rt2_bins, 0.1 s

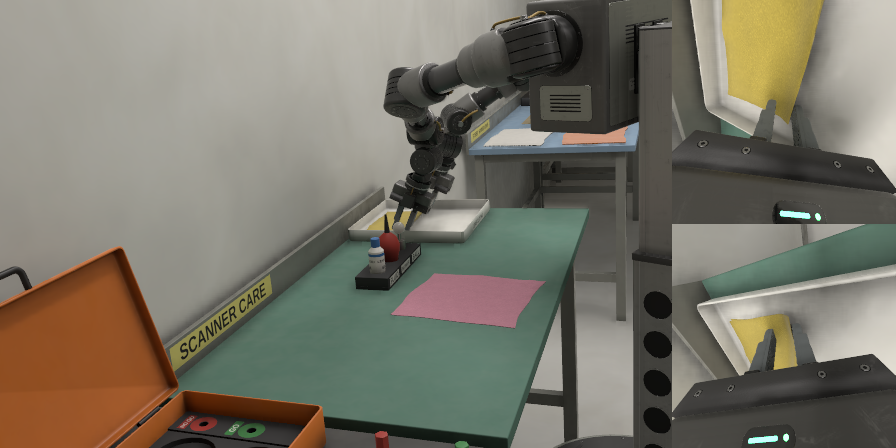R 700 -112 27, 39 17 -91, -83 -37 -42, 24. L 613 86 27, 38 17 -91, -83 -37 -42, 23. Base. Camera -793 1612 625, 71 -65 -27, -69 -72 -10

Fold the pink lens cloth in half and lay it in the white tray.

0 126 127 132 128 128 128 173 127 128 132 128 128 128 175 128 128 128
